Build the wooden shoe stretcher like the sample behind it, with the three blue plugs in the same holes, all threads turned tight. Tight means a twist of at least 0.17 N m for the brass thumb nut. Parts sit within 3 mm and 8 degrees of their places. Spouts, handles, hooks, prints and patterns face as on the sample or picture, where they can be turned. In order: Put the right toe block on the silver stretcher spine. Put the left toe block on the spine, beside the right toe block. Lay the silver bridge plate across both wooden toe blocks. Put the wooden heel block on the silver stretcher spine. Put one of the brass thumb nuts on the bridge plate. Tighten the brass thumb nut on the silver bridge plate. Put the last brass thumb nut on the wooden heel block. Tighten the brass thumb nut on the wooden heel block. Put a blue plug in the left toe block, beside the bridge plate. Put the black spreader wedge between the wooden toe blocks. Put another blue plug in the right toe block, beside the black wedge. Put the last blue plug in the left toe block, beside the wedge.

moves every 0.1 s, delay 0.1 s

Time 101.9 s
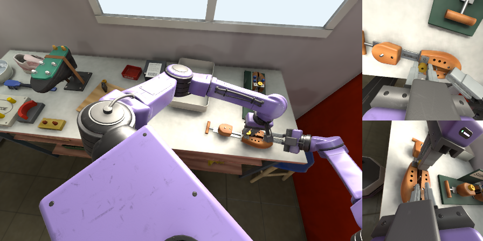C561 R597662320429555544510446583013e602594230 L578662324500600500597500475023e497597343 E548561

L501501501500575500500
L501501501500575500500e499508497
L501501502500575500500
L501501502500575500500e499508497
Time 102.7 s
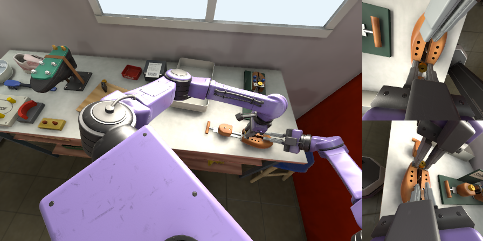C561 R597662320429555544510446583013e602594230 L578662324500600500469500405023e497600342 E548561

L501501502500575500500
L501501502500575500500e499507497
L501501502500575500500
L501501502500575500500e499506497
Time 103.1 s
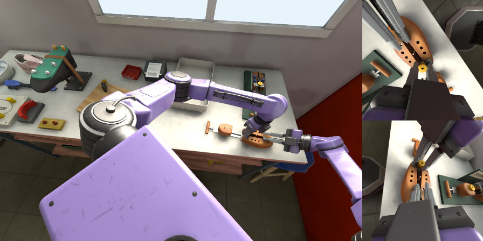C561 R597662320429555544510446583013e602594229 L578662324500600500410500457023e496602341 E548561

L501501502500575500500
L501501502500575500500e499506497
L501501502500575500500
L501501502500575500500e499506497
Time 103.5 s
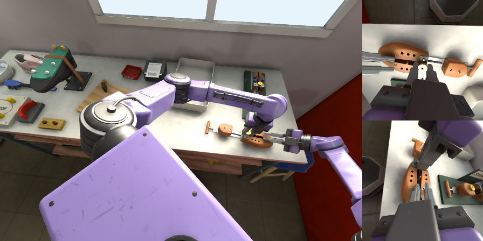C561 R597662320429555544510446583013e602594229 L578662324500600500407500537023e496603340 E548561

L501501502500575500500
L501501502500575500500e499506497
L501501502500575500500
L501501502500575500500e499506497
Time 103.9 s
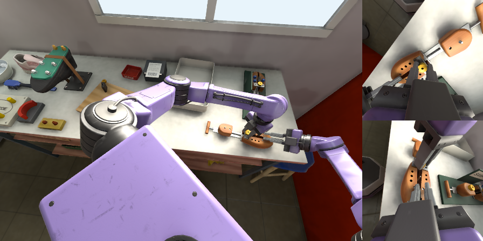C561 R597662320429555544510446583013e602594229 L578662324500600500464500593023e496604339 E548561

L501501502500572500500
L501501502500553500500
hold
hold
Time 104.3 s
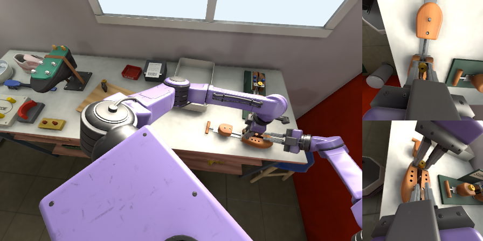C561 R597662320429555544510446583013e602594229 L578662324500600500538500592023e496605339 E548561

hold
hold
hold
L501501502500479500510e500502499
